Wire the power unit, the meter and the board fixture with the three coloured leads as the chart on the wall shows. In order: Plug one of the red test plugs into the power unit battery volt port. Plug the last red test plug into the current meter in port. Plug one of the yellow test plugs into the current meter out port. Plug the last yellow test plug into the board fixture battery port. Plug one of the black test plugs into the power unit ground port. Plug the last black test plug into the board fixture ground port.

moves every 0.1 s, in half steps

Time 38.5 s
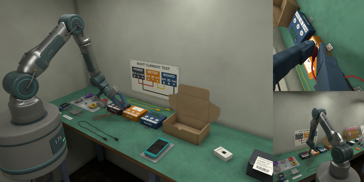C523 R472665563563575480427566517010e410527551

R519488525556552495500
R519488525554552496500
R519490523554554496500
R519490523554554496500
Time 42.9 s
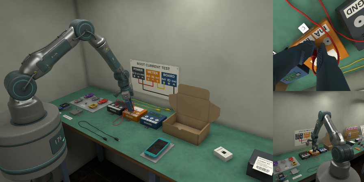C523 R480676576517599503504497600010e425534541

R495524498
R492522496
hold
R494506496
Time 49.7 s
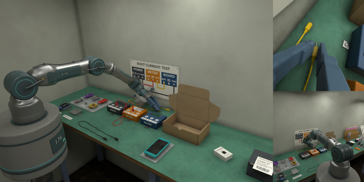C523 R529686590563568463455494411011e430588559

hold
R497488497
R494474500
R492458503
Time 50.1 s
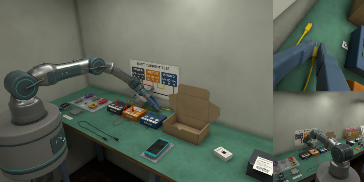C523 R529685590563568463455494411010e430586559

R489452504
R491456503
R492466501
R496482499
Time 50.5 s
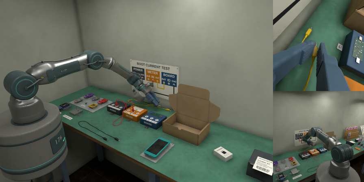C523 R527676591563568464455494411010e429578559

R497490499
hold
hold
R497496497
R497494497
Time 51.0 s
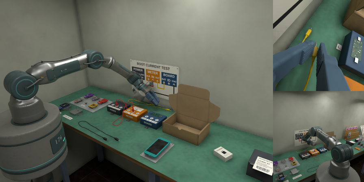C523 R527676591563568463455494411010e429578560

R495480498
R493458498
R482426502
R466404506504502499500
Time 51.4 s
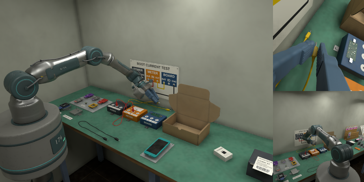C523 R526668591563568464455494411010e428571559

R445396511518512491500
R426402513535524484500
R411416519548532479500
R405430520554536479500
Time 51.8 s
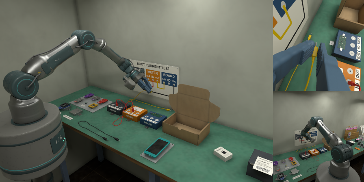C523 R513649595566568470445518419010e419546558

R404448523559538481500
R404458523560540483500
R407468524560540485500
R409474525561540487500
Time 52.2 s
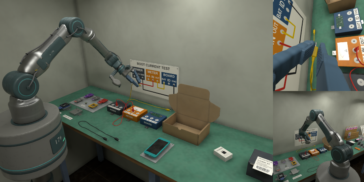C523 R494640600569570481432554451010e407530556

R411478525562538491500
R413482524563538493500
R412484522564540495500
R413486524563540497500
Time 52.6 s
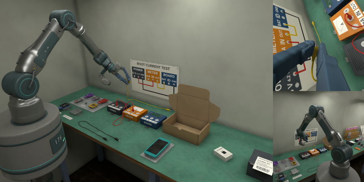C523 R476637605570571493429570499010e396521554

R411486525562540502500
R411488525563540503500
R409488525561542506500
R407490526562542508500
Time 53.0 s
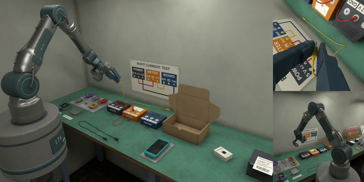C523 R459635611569572504435559548010e387515553

R404488527561542510500
R399488527560540513500
R391486528558540516500
R387488529557540518500
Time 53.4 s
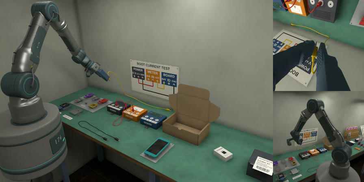C523 R441633616567573514449531580010e377510551

R393490527548536517500
R406490522537528515500
R431492514524518508500
R460494506513510506500
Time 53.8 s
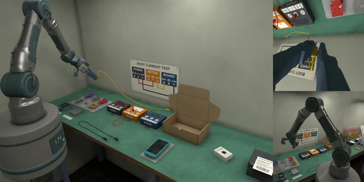C523 R419631622563574523469497595010e368507550

R494498502501504504500
R523500500491502505500
R552502499477500508500
R571502496469500513500
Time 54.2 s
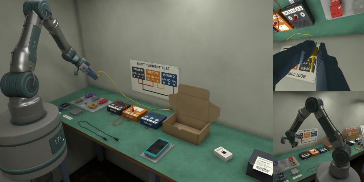C523 R423631623561577517471501596010e370508551

R578502494462500520500
R580502491462498524500
R579504489461494533500
R580504487463490540500
